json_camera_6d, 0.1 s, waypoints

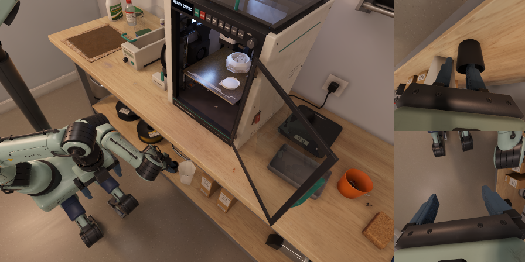R -289 160 716, -7 63 77, 68 -54 50, 94. L -150 228 1421, 48 51 71, 2 -82 58, 32. Camera 1558, 7 -63 -77
{"right": {"position": [-0.289, 0.160, 0.716], "rotation": [-0.730, -0.559, 0.393, 0.680, -0.537, 0.499], "gripper": 0.094}, "left": {"position": [-0.150, 0.228, 1.421], "rotation": [-0.879, 0.263, 0.398, 0.016, -0.818, 0.576], "gripper": 0.032}}

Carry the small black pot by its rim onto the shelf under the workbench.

{"right": {"position": [-0.289, 0.160, 0.716], "rotation": [-0.730, -0.559, 0.393, 0.680, -0.537, 0.499], "gripper": 0.094}, "left": {"position": [-0.183, 0.222, 1.374], "rotation": [-0.879, 0.263, 0.398, 0.016, -0.817, 0.576], "gripper": 0.032}}
